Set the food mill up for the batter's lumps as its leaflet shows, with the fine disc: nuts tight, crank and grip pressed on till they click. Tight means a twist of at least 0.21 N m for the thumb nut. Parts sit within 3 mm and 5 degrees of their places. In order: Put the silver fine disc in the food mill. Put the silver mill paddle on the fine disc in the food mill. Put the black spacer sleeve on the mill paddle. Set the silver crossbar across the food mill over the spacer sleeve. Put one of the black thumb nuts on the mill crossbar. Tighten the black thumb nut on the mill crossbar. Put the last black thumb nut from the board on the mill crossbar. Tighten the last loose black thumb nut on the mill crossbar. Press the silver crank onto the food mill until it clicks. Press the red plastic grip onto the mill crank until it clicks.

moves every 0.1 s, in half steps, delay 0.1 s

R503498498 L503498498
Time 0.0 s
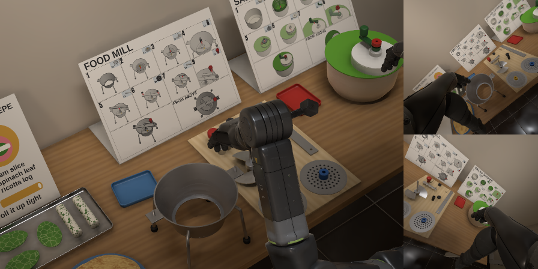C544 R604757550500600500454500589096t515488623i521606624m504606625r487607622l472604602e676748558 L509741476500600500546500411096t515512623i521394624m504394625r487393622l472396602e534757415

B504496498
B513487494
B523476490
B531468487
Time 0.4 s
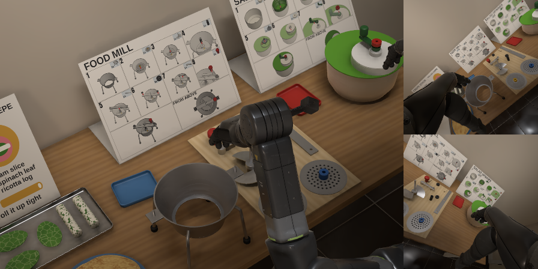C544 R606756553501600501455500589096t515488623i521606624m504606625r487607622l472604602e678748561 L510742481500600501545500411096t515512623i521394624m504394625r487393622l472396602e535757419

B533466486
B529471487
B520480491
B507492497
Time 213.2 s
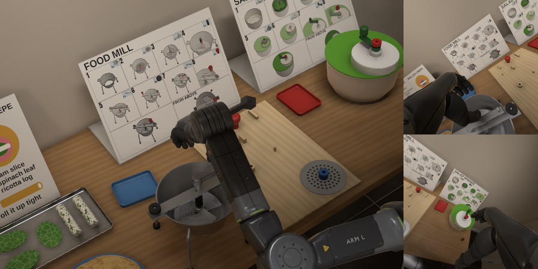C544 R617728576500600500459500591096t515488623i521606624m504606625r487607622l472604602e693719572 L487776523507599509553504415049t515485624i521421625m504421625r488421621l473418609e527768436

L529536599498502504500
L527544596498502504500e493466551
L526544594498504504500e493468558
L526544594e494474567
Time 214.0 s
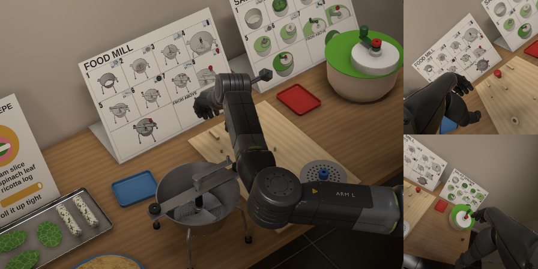C544 R617728576500600500459500591096t515488623i521606624m504606625r487607622l472604602e693719572 L498795566503600503550501413050t515486624i521421625m504421625r488420621l473418609e523755463

L528546593499502503500
L528546593499502503500e518500596
L525544592498502504500e526506597
L525542588498502504500e530512596
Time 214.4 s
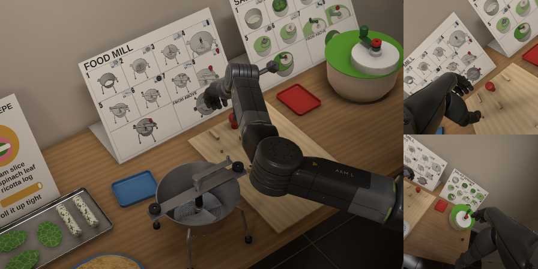C544 R617728576500600500459500591096t515488623i521606624m504606625r487607622l472604602e693719572 L503806586502600501548500412050t515486624i521421625m504421625r488420621l473418609e526754484

L521542574499502503500
L514534546
L507524519
L503510505501500502500
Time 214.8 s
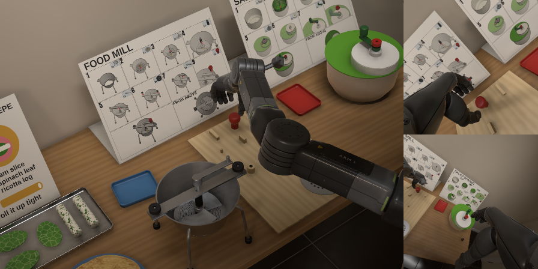C544 R617728576500600500459500591096t515488623i521606624m504606625r487607622l472604602e693719572 L507815600501600500547499412050t515486624i521421625m504421625r488420621l473418609e532757500

hold
hold
hold
L502508499t500499500r500501500l500501500
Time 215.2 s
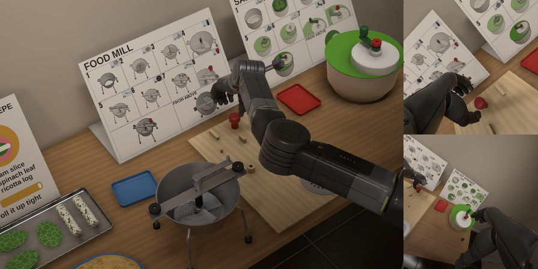C544 R617728576500600500459500591096t515488623i521606624m504606625r487607622l472604602e693719572 L507816600500600500547500412050t515486624i521421625m504421625r488420621l473418609e532758501

L502522499t500498500i500502500m500502500r500502500l500502500
L502532499t500495500m501501500
L502532499t500499500m500501500
L503530498
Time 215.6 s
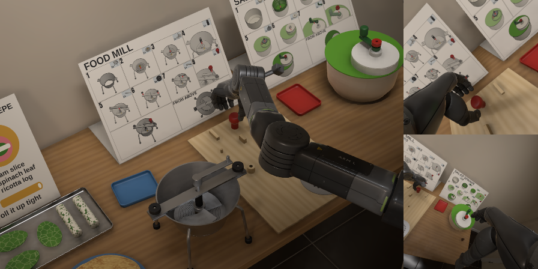C544 R617728576500600500459500591096t515488623i521606624m504606625r487607622l472604602e693719572 L507822600500600500547500412046t515483624i521423625m504422625r488422621l473420609e532760502

L503522498t500501500
L503512498
hold
hold
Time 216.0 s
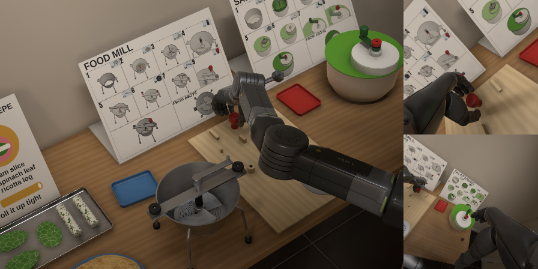C544 R617728576500600500459500591096t515488623i521606624m504606625r487607622l472604602e693719572 L507826600500600500547500412046t515484624i521423625m504422625r488422621l473420609e532763502

Lt500497500i500503500m500502500r500503500l500503500
Lt500495500i500505500m500505500r500505500l500505500
Lt500495500i500505500l500505500
Lt500495500i500505500m500505500r500505500l500505500
Lt500496500i500505500m500505500r500505500l500505500
Lt500496500i500505500m500505500r500505500l500505500
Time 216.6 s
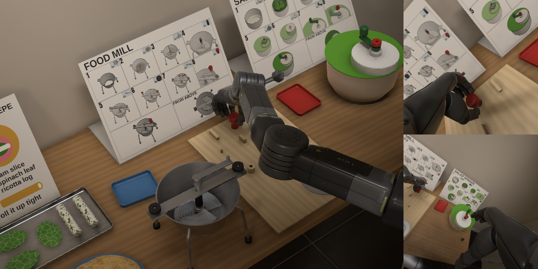C544 R617728576500600500459500591096t515488623i521606624m504606625r487607622l472604602e693719572 L507826600500600500547500412036t515478625i521428625m504427625r488428621l473426609e532763502

Lt500496500i500505500m500505500r500505500l500505500
Lt500495500i500505500m500505500r500505500l500505500
Lt500500499i499500500m500502500r500505500l500505500
Lt500494498i500503499m501500499
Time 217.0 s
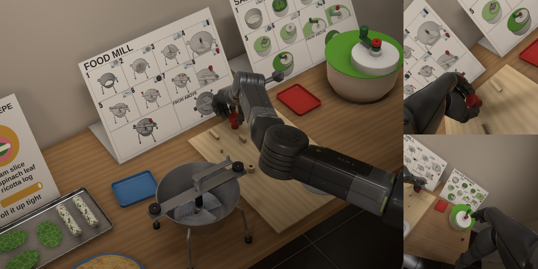C544 R617728576500600500459500591096t515488623i521606624m504606625r487607622l472604602e693719572 L507826600500600500547500412028t515476625i521433626m504433625r488434621l473432609e532763502

L502496499t501488497i500505498m501501499
L502488499t501484497i500508498m500503499
L503476498m500504499
L503460498i499509498m500505499r500501500e502480499
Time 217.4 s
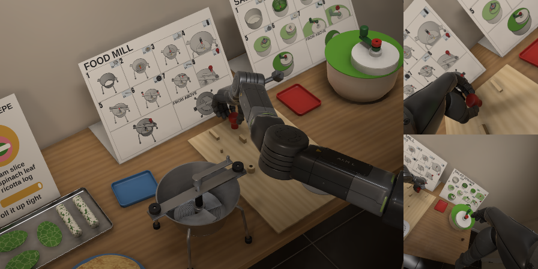C544 R617728576500600500459500591096t515488623i521606624m504606625r487607622l472604602e693719572 L507825600500600500547500412026t515474624i521433625m504432625r488437621l473436609e532763502

L503452498l500501500e503476498
L502458499m500506498
L502468499
hold
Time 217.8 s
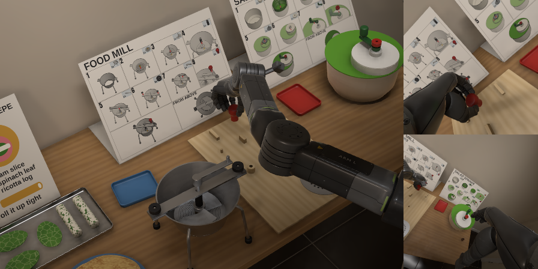C544 R617728576500600500459500591096t515488623i521606624m504606625r487607622l472604602e693719572 L507817600500600500547500412026t515473624i521433626m504432625r488438621l472436609e532759501

L504492500
hold
hold
L501490490
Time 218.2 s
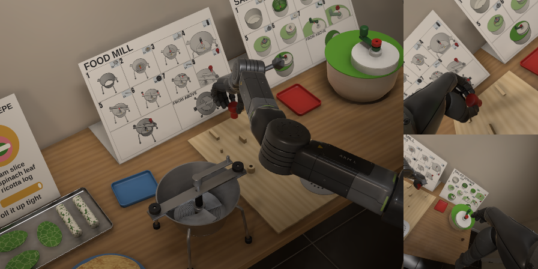C544 R617728576500600500459500591096t515488623i521606624m504606625r487607622l472604602e693719572 L507815600500600500547500412026t515473624i521433626m503432625r488438621l472437609e532758501

L500482477
L498468454
L498456436
L497446422
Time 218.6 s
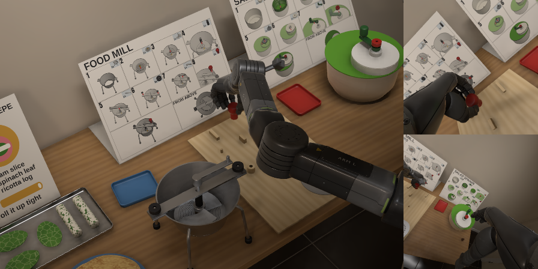C544 R617728576500600500459500591096t515488623i521606624m504606625r487607622l472604602e693719572 L506812595500600500547500412026t515473624i521433626m503432625r488438621l472437609e530756496

Re498502501 L497440418e481478418
L498438415e485482418
Re502496496 L499440417e488492418
L498440415e491498424
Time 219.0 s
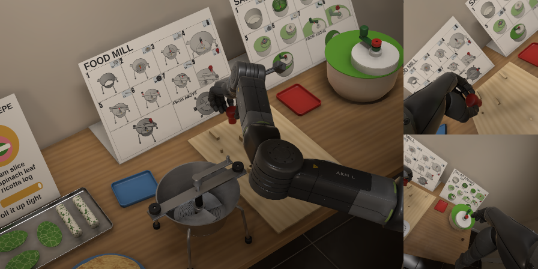C544 R617728576500600500459500591096t515488623i521606624m504606625r487607622l472604602e693719572 L505800578500600501547501412026t515473624i521433626m503432625r488438621l472437609e525752478

L495438414e496500423
L497440413501500497500
L497440413
L496438416
